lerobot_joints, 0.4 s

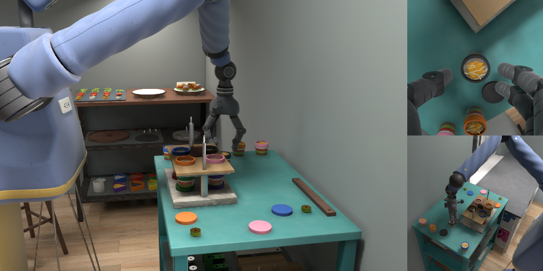R joints 121 4 -117 105 -58 24 46, 663 146 92, 0 0 -100, -81 59 1, 64, tips 0 -44 176, 15 42 178, -15 42 178. Torso joints 616. Base. Camera 454 -1282 530, 9 96 -27, 100 -9 0
{"j1.pos": 120.8, "j2.pos": 3.8, "j3.pos": -117.4, "j4.pos": 104.7, "j5.pos": -58.1, "j6.pos": 23.7, "j7.pos": 46.3, "grip.pos": 42, "thumb_x.pos": 0.0, "thumb_y.pos": -44.2, "thumb_z.pos": 176.5, "index_x.pos": 15.2, "index_y.pos": 42.0, "index_z.pos": 178.2, "middle_x.pos": -15.2, "middle_y.pos": 42.5, "middle_z.pos": 178.3, "t1.pos": 616.0, "forward.pos": 0.0, "left.pos": 0.0, "turn_left.pos": 0.0}

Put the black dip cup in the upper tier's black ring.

{"j1.pos": 118.7, "j2.pos": 3.4, "j3.pos": -118.2, "j4.pos": 104.7, "j5.pos": -57.5, "j6.pos": 21.2, "j7.pos": 46.5, "grip.pos": 41, "thumb_x.pos": 0.0, "thumb_y.pos": -42.3, "thumb_z.pos": 176.4, "index_x.pos": 15.2, "index_y.pos": 40.2, "index_z.pos": 178.3, "middle_x.pos": -15.2, "middle_y.pos": 40.0, "middle_z.pos": 178.3, "t1.pos": 616.0, "forward.pos": 0.0, "left.pos": 0.0, "turn_left.pos": 0.0}
